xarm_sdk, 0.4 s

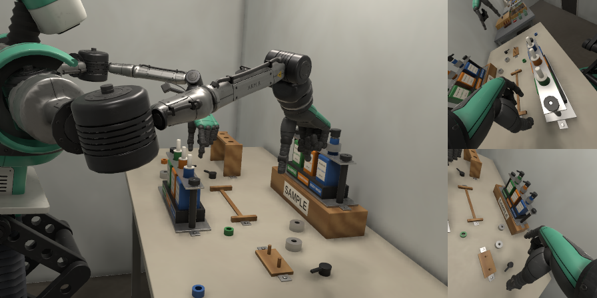R 509 -382 1038, 0 -1 -100, 91 42 -1, 71, tips 15 -12 123, 15 105 124, 6 43 75, -10 41 66, -21 39 59. L 521 100 928, -11 1 -99, -1 100 1, 35, tips 15 -12 125, 15 -80 126, 7 -44 74, -10 -40 66, -21 -39 59. Base. Camera -45 -1045 1293, 48 83 -27, 87 -49 6
right.set_servo_cartesian([508.8, -382.0, 1038.3, -179.7, 0.4, 114.9])
right.set_gripper_position(633)
right.move_thumb(15.0, -12.3, 122.7)
right.move_index(15.1, 105.2, 123.9)
right.move_middle(5.9, 43.2, 74.5)
right.move_ring(-9.8, 40.6, 65.8)
right.move_little(-21.2, 38.5, 59.1)
left.set_servo_cartesian([521.3, 99.9, 927.8, 179.2, -6.3, -179.1])
left.set_gripper_position(306)
left.move_thumb(15.0, -12.4, 124.5)
left.move_index(15.4, -80.3, 125.8)
left.move_middle(6.7, -43.6, 73.6)
left.move_ring(-9.9, -39.8, 66.0)
left.move_little(-21.4, -39.2, 59.1)
base.move(0.0, 0.0, 0.0)

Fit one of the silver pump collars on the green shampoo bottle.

right.set_servo_cartesian([508.3, -382.0, 1038.4, -179.7, 0.4, 114.9])
right.set_gripper_position(635)
right.move_thumb(15.0, -12.4, 122.6)
right.move_index(15.1, 105.3, 123.8)
right.move_middle(5.8, 43.1, 74.4)
right.move_ring(-9.8, 40.6, 65.3)
right.move_little(-20.9, 38.4, 58.6)
left.set_servo_cartesian([503.4, 198.4, 880.5, 179.6, -7.1, -177.3])
left.set_gripper_position(305)
left.move_thumb(15.1, -12.5, 124.5)
left.move_index(15.4, -80.5, 125.8)
left.move_middle(5.7, -43.6, 74.6)
left.move_little(-21.1, -39.2, 59.1)
